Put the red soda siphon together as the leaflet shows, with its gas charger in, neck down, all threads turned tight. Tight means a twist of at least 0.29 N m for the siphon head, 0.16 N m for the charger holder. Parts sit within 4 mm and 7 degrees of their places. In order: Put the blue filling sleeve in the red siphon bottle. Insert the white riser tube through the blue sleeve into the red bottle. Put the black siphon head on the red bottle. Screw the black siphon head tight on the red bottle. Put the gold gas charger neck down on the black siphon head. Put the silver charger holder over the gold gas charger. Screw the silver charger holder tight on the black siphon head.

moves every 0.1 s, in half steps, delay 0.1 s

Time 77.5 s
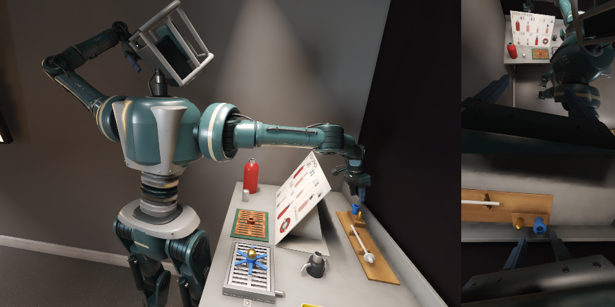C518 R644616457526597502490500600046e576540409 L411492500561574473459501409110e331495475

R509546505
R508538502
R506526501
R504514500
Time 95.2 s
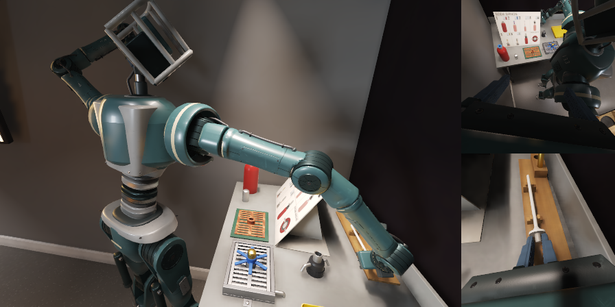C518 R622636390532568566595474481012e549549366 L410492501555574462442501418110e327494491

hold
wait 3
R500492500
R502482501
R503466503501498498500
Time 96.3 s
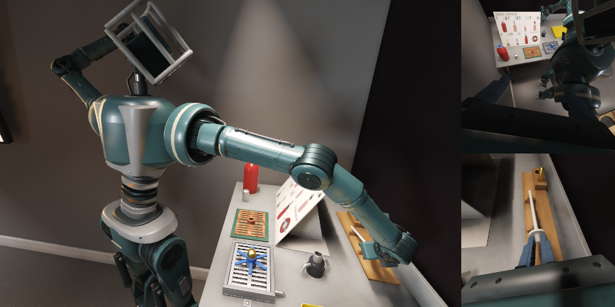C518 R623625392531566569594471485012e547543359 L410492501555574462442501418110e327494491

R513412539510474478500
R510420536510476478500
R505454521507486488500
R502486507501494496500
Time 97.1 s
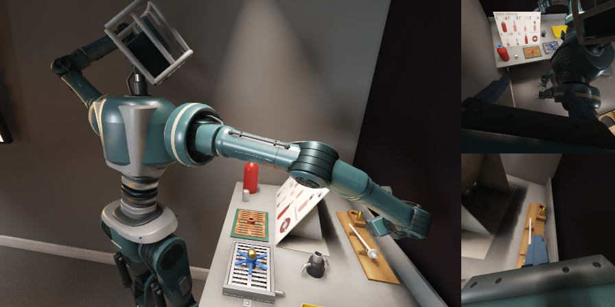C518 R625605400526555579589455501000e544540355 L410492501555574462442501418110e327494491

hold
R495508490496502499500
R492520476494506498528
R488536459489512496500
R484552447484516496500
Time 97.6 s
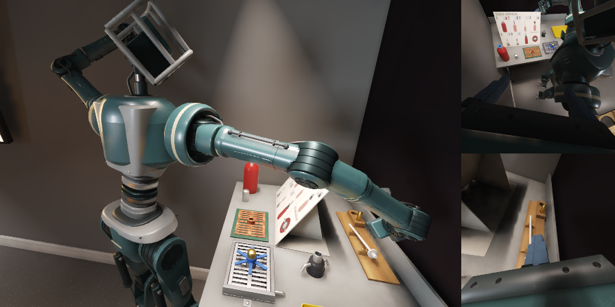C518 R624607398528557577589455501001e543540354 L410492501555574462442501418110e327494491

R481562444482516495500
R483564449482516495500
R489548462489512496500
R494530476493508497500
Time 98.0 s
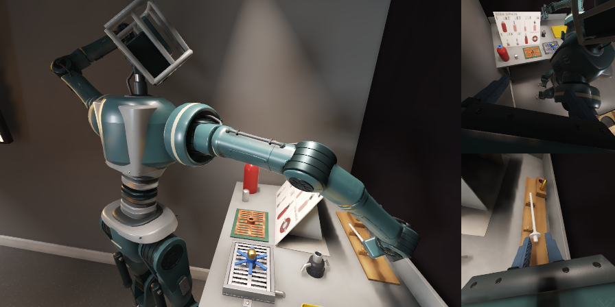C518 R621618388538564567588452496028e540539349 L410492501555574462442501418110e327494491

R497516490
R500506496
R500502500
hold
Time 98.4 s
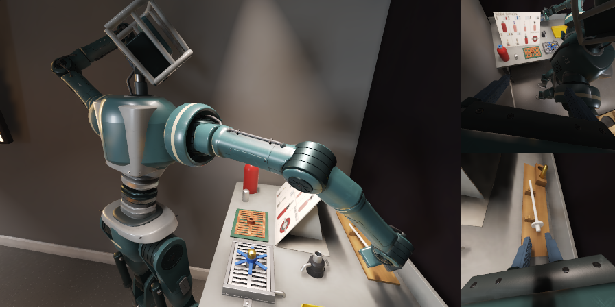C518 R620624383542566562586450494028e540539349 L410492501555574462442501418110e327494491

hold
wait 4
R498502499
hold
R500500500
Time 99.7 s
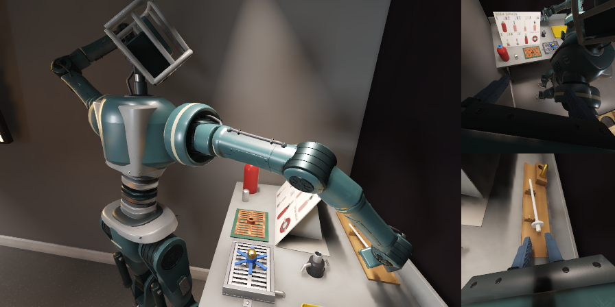C518 R620625384542566562587450494028e540540350 L410492501555574462442501418110e327494491

R520532527503500499500
R521532529
R518528526e520524544
R511520517e509520523
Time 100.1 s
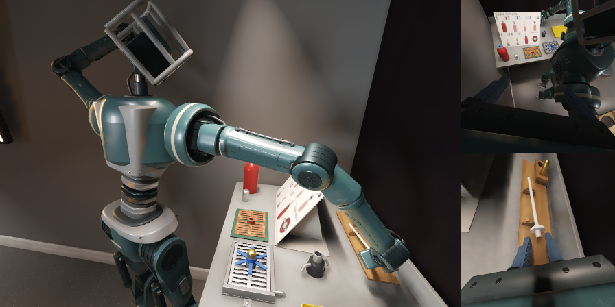C518 R624632390542565563586450494028e547543360 L410492501555574462442501418110e327494491

R505512508
hold
hold
hold
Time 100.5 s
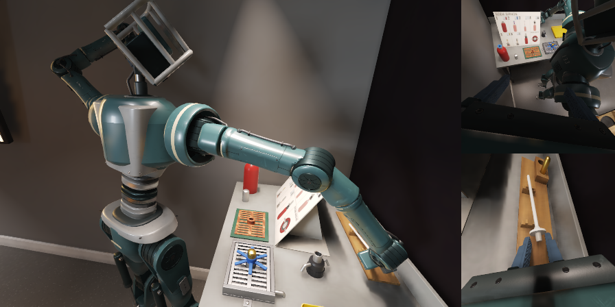C518 R626634392543565563586450494028e549547364 L410492501555574462442501418110e327495491

R500500500500500500472
R500500500
hold
hold
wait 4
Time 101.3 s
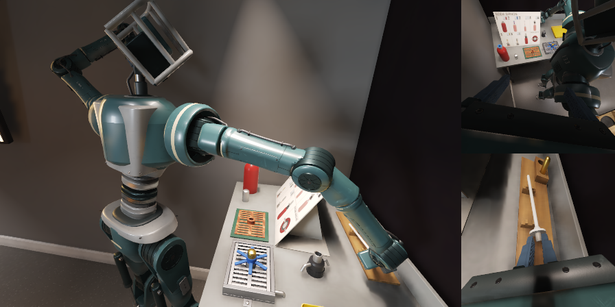C518 R626634392543565563586450494012e549546364 L410492501555574462442501418110e327494491

hold
hold
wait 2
R500492500
R500482500
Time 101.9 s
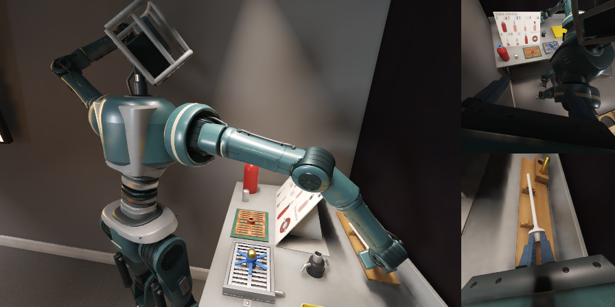C518 R626634392543565563586450493011e549546364 L410492501555574462442501418110e327495491

R502464507501496498500
R506446513502494494500
R514428525506488489500
R518414537508480486500
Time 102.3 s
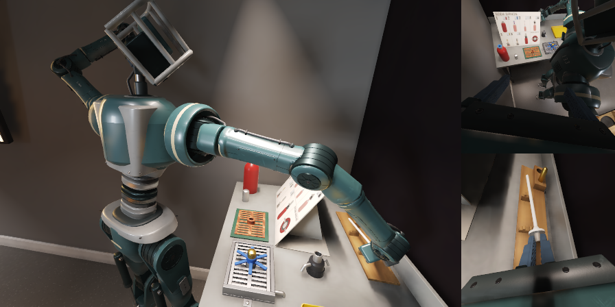C518 R626627393542564564585448495011e546543359 L410492501555574462442501418110e327494491

R520406548507476481500
R520402555509476478500
R514402559509474476500
R509402561510474474500
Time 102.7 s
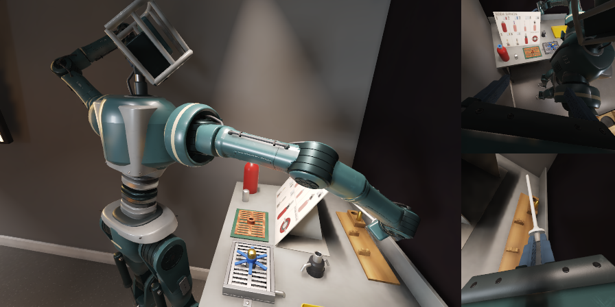C518 R630609401540556573579439504011e544540355 L410492501555574462442501418110e327495491

R506404562510476474500
R501404565508478473500
R493406568506478472500
R489408569507480471500
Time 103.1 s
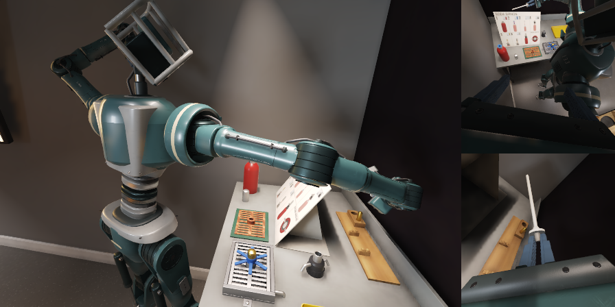C518 R632585416534542584561422514011e543539354 L410492501555574462442501418110e327494491

R484412571507480471500
R479414573505480470500
R476416574503482469500
R472420575501482468500
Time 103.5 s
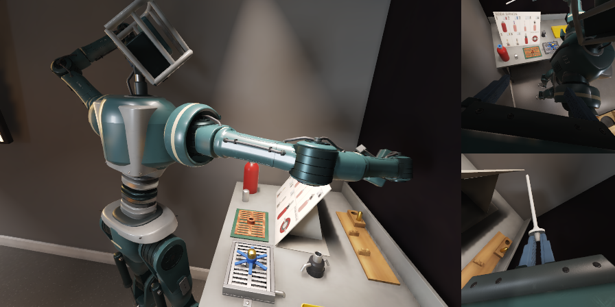C518 R628566432529532590540410519011e544538354 L410492501555574462442501418110e327494491

R465424576499482468500
R459428574498484467500
R454432575498484467500
R452436576496484466500
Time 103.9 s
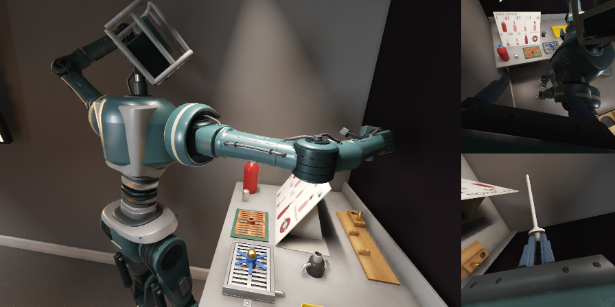C518 R621549448525526593514404523011e545537356 L410492501555574462442501418110e327494491

R448442574494484466500
R444446573493484467500
R443452572491484467500
R439460571491486469500
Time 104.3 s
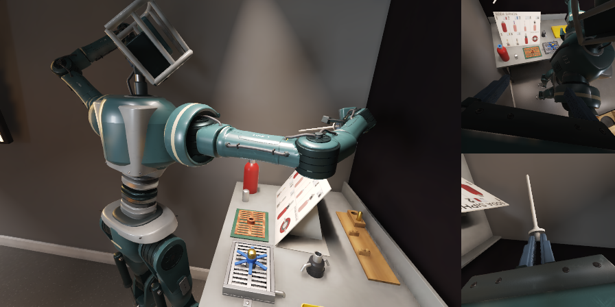C518 R609536465520524595486405528011e547536360 L410492501555574462442501418110e327494491

R437466570489486468500
R436470568487484467500
R433476562486484469500
R432480562486486469500
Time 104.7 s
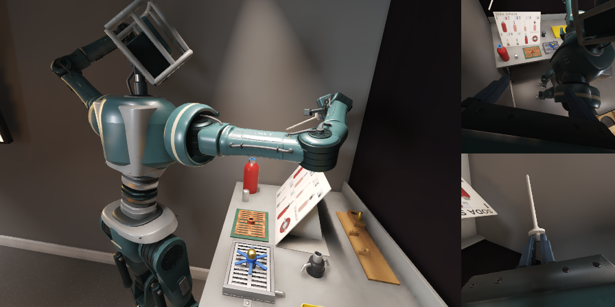C518 R596528480515529595459415533011e551534367 L410492501555574462442501418110e327494491

R430488559484486470500
R429492557482484469500
R430498555484484470500
R429502552483484472500
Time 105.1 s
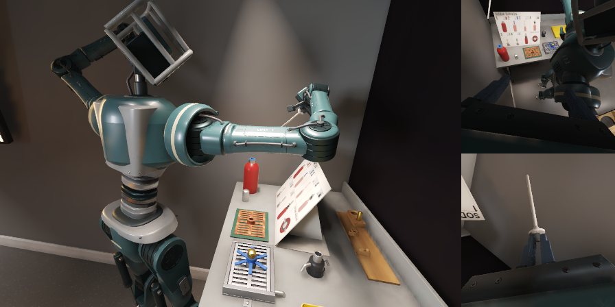C518 R582525491513536592440429536011e554531376 L410492501555574462442501418110e327494491

R430510550481484471500e508474548
R429514546481484471500
R429518541480484473500
R429524539478482474500
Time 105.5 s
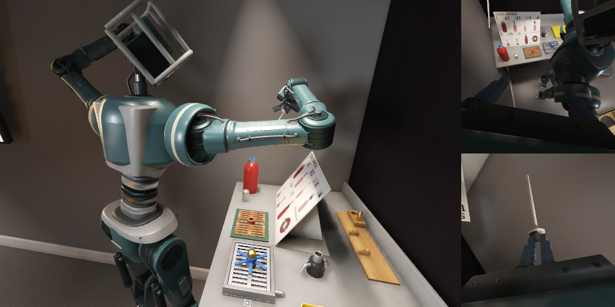C518 R565527504511547588420452536011e555527386 L410492501555574462442501418110e327494491

R430528538478482474500
R431532534480482475500
R430536531480482475500
R432538528480482475500
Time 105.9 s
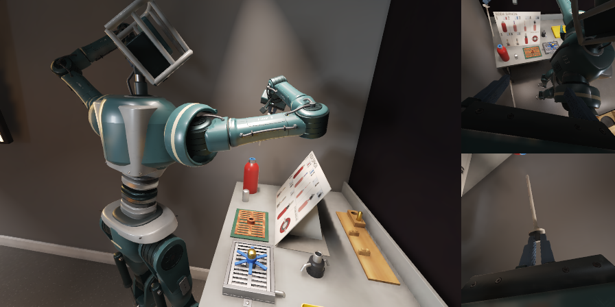C518 R549533512510559580408475530011e556523398 L410492501555574462442501418110e327494491

R440538524481482478500
R448534519481484482500e489478545
R463526514485488488500
R477514509492494493500
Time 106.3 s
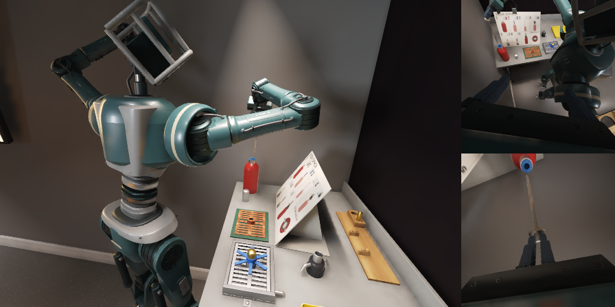C518 R536541518511569572402495520011e554519409 L410492501555574462442501418110e327494491

R490508505497496497500
R496504500499498497500
hold
hold
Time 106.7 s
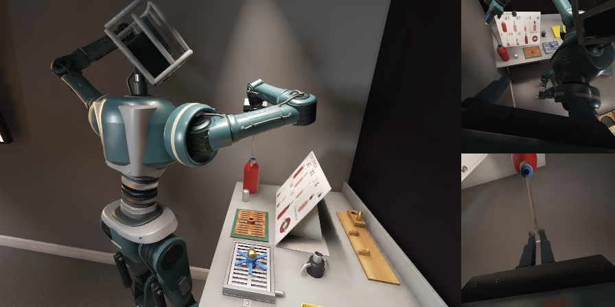C518 R533543519511571570401500517011e553518412 L410492501555574462442501418110e327494491

hold
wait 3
R500502500
R501504498503500499500
R500508496504500500500
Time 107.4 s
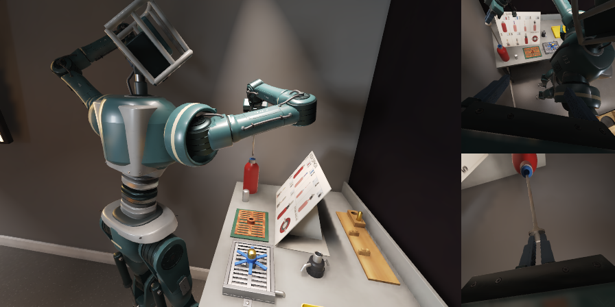C518 R533543519512571570401500517011e553518412 L410492501555574462442501418110e327494491

R500510496
R501510498502500501500
R500508500
hold
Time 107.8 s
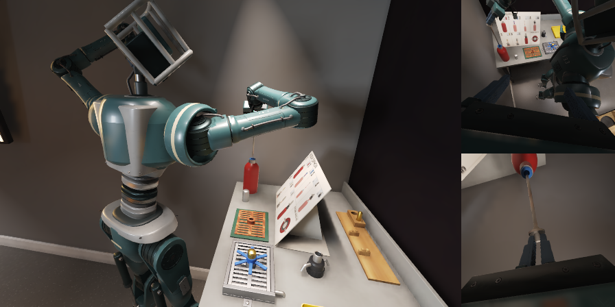C518 R533545518512569571401500517011e554519411 L410492501555574462442501418110e327494491

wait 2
R500502500
R500504500
R500508500
R502510501
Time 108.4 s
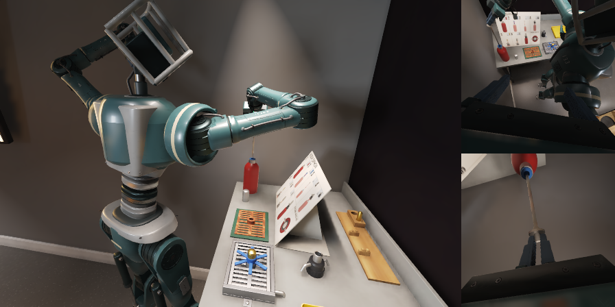C518 R533546518512569571401500517011e554520411 L410492501555574462442501418110e327494491

R503512499
R501510498
R500508500
hold
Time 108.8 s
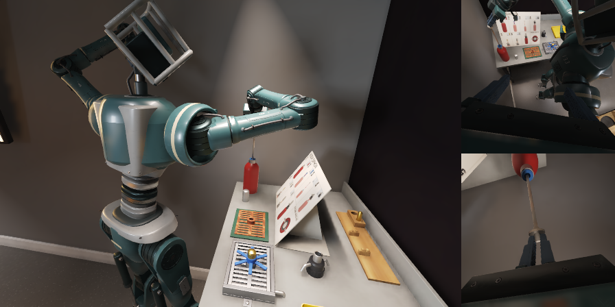C518 R533548518512569571401499517011e554521410 L410492501555574462442501418110e327494491

hold
hold
R498510499
R498524499
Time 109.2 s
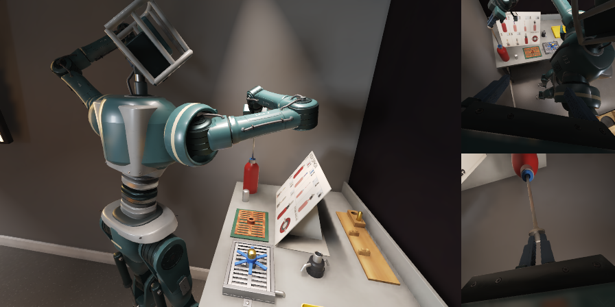C518 R533549518512569571401500517011e554521410 L410492501555574462442501418110e327494491

R500542500
R500556500
R500568500
R500574500
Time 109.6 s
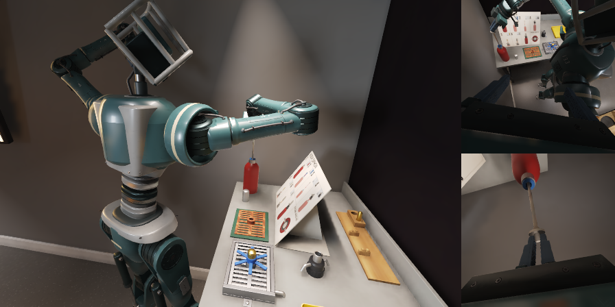C518 R533559518512569571401500517011e555524410 L410492501555574462442501418110e327494491

R500576500
R500576500
R498572499
R499568497e501526503
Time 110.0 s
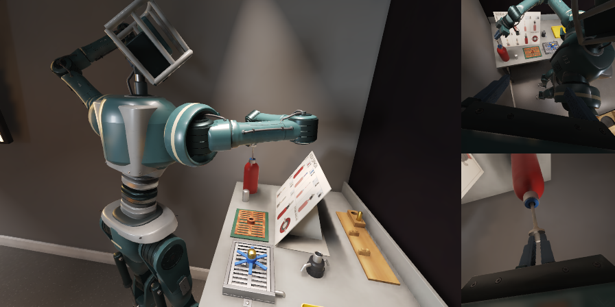C518 R533574518512569571401500517011e556532411 L410492501555574462442501418110e327494491

R500558500e501522503
R500544500e500518504
R500530500e499512502
R500516500
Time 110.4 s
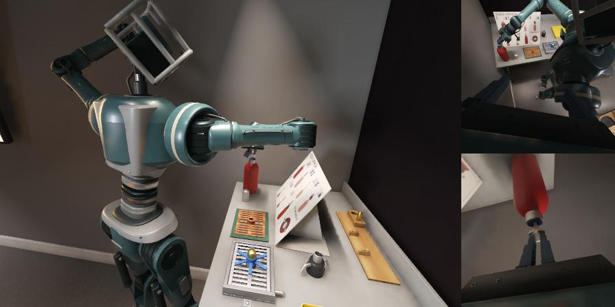C518 R533587518512569571401500517011e556537411 L410492501555574462442501418110e327494491

hold
hold
hold
R500502500
R500504500
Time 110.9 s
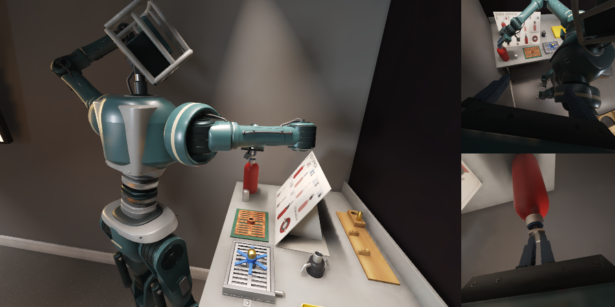C518 R533589518512569571401500517011e556538412 L410492501555574462442501418110e327494491

R500508500
R500510500
R500512500
R500512500
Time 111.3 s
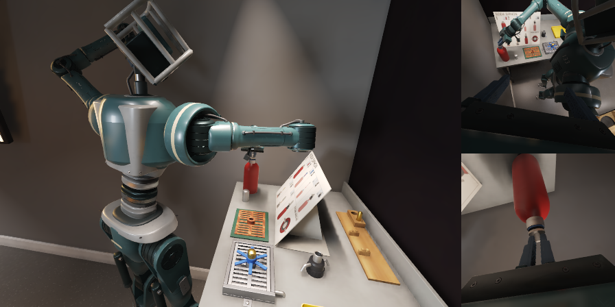C518 R533590518512569571401500517011e556539412 L410492501555574462442501418110e327494491

R498516499
R498520499
R498526499
R498530499
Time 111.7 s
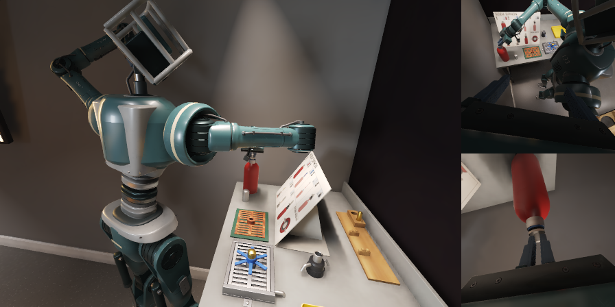C518 R533590518513568573402500517011e556540412 L410492501555574462442501418110e327494491

R499532497
R499530497
R499534497
R499538497
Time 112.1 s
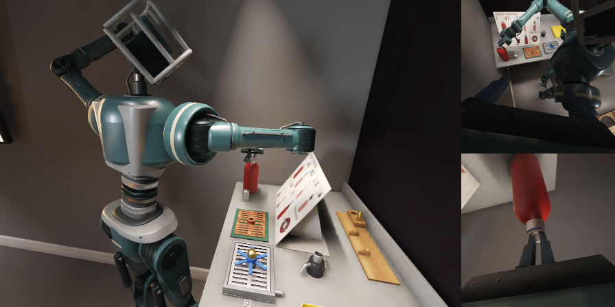C518 R533592519513567573401500517011e556541412 L410492501555574462442501418110e327494491

R499540497
R499544497
R499548497
R499554497
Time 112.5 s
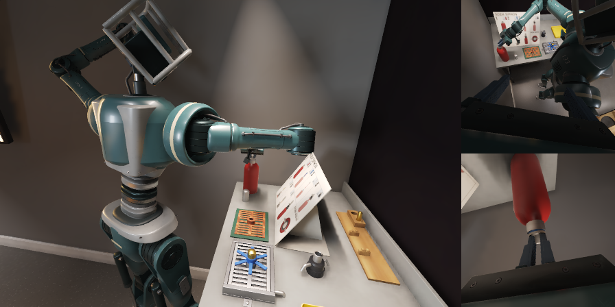C518 R533592519513566574401500517011e556542411 L410492500555574463442502418110e327494491

R499556497
R502504505497500501500
R502504505497500501500
hold
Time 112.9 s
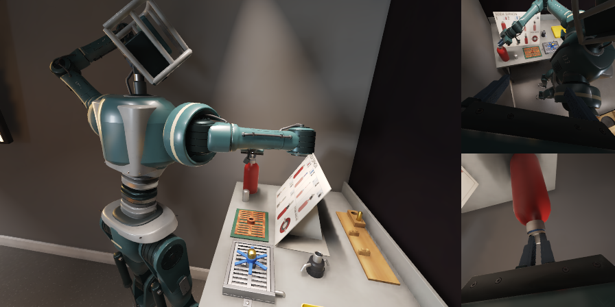C518 R533592519513566574401500517011e556542411 L410492501555574462442501418110e327495491

hold
hold
hold
R502502501 L501502503
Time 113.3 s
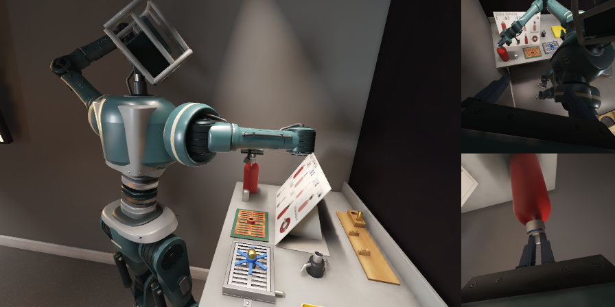C518 R533592519513566574401500517011e556542411 L410492501555574462442501418110e327494491

hold
hold
hold
R500500500
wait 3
R501500503500500500518
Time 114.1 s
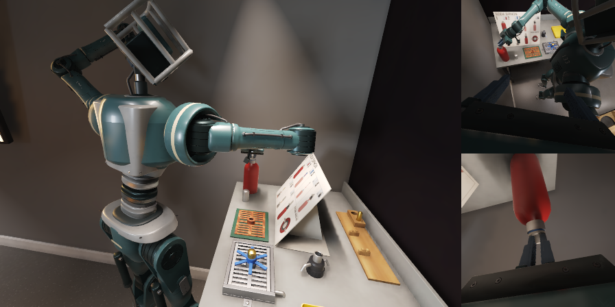C518 R533592519513566574401500517011e556542411 L410492501555574462442501418110e327494491

hold
R500502500
hold
hold
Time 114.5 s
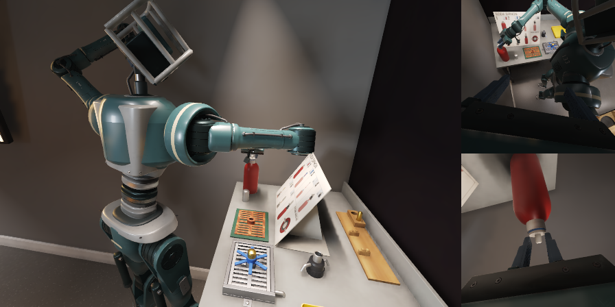C518 R533592519513566574401500517029e556542411 L410492501555574462442501418110e327494491

hold
R501496496 L496512505499500497500
R500488489 L491526512498500495500
R499474480 L488548521497500490500
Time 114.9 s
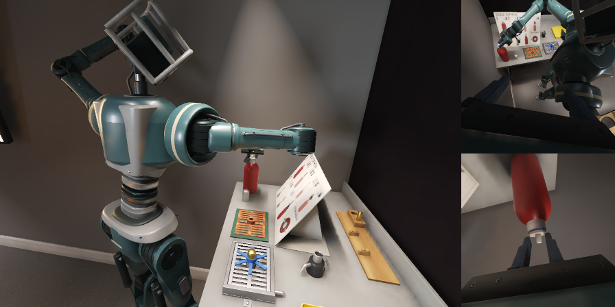C518 R533592518513566574401500517029e556541411 L410494502556573462442501418110e326496492

R501462468497502501500 L490568526497500486500
R506454451493504506500 L502584529496502483500
R512454436488506510500 L515592527494500483500
R519462422482508514500 L530594522494500483500
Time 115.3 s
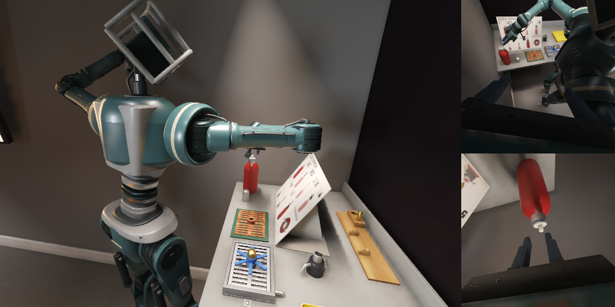C518 R534583510512569572402497519029e557537404 L409509508564566459442505418110e321514499

R521472410478510517518 L542590518494500483500
R523482400476510519500 L554588516493500485500
R525492394476512519500 L560586512493500485500
R525498390476512519500 L563584509493498485500
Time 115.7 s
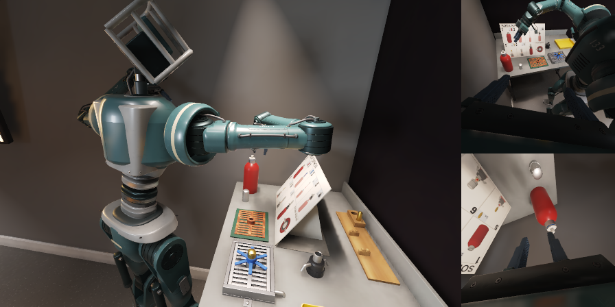C518 R539578489507581559404489527043e556533388 L419529512571555456443508418110e328547514

R524500387475512516500 L565582510493496485500
R523506389475514514500 L569582509494496487500e520558493
R524510391475514514500 L572580508494496487500
R525512390476516512500 L574578509493494489500
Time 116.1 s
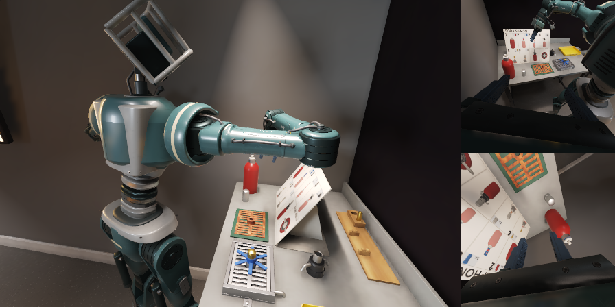C518 R543578465502590544409484539047e552534369 L434547514578544455446510416110e334565514

R525514390477516510500 L574576507493494489500
R526516388479518509500 L577576506493494489500
R527520390479518509500 L577574506493492491500
R528522393480520507500e452520441 L578572508492490493500
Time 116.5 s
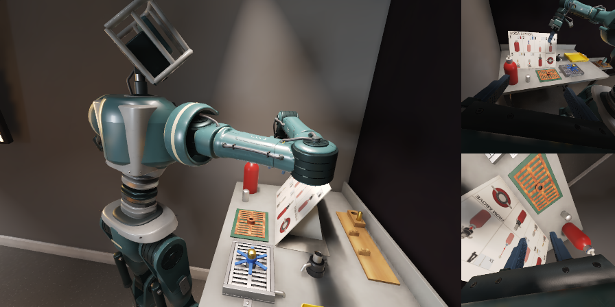C518 R549581441499596529416484552047e543537353 L451564515583534456451510414110e342578513

R528526393481522506500e450520445 L580572509492488493500
R529530395483522504500e447518448 L583572508494488493500
R531532396484522503500e446514452 L581572507494488493500
R532534399485524501500e446512456 L583572508493488495500
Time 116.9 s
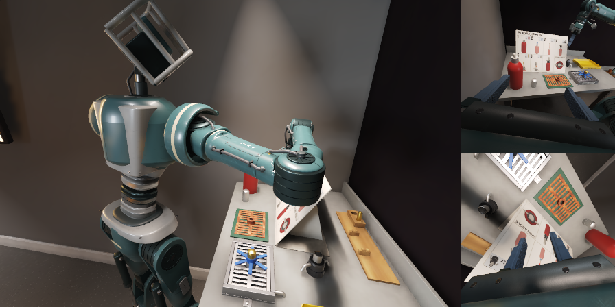C518 R555587418499599517426488567047e532542341 L468580516588527461458507410110e353590510

R533540401487524501500 L584572510493486495500
R535548408489526502500 L584570510495484496500
R535554413489528500500 L584570510494484498500
R538560422489528500500e479498488 L584570510494484498500
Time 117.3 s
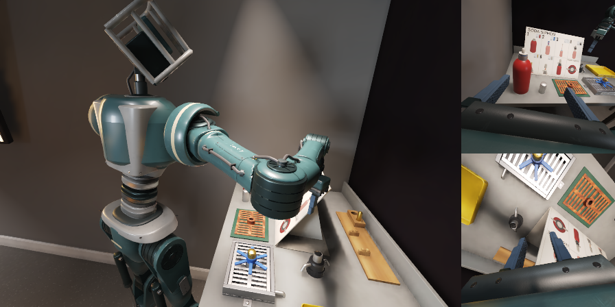C518 R562596397500600508441493580047e521543332 L487595517593522469468504405110e367599505

R540568434491526501500e489506494 L583568512495484496500
R540572451494526500500 L579564513495484496500
R535568469494524498500 L570556514496486499500
R526552482496516499500 L551542513497490501500
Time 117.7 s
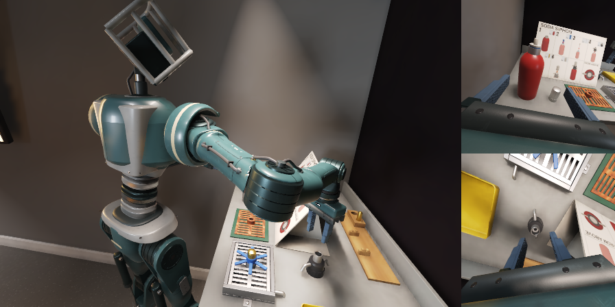C518 R570609385500600503456498590047e518543331 L503607519596518478477502403110e382605500

R517532494498510499500 L531526509497492501500
R509516499498506499500 L515514506
R504508500 L506506502
L501502503
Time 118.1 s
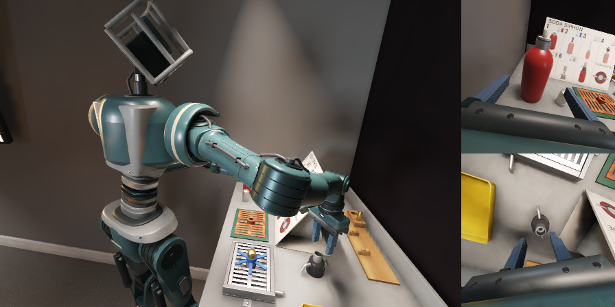C518 R574618383500600500465500594047e522542333 L511614521597518483483500401110e390606497

hold
hold
L508502501
L519506501
L535510498
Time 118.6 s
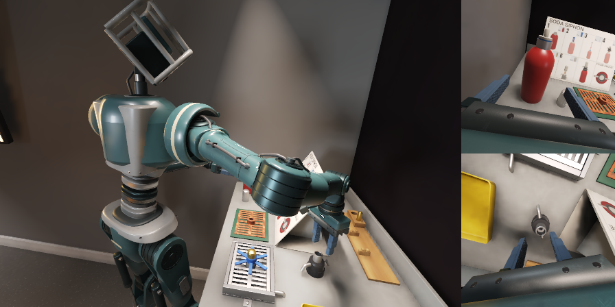C518 R574618383500600500465500594047e522542333 L512614521597518483483500401110e391606497

R499502502 L548512497501500498492
R499508504 L558514494
R498518506 L560514493
R496532505e510506508 L559510490
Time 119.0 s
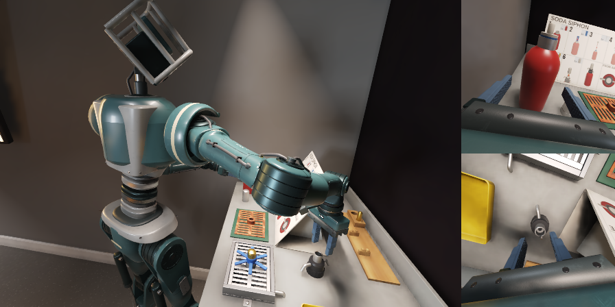C518 R574619384501600500465500594047e522542333 L523617520597517483483500401102e401605497

R496542505e512504509 L552508492
R499544504e517504513 L543508493
R499538502e512502509 L532508495
R499524502 L520504497
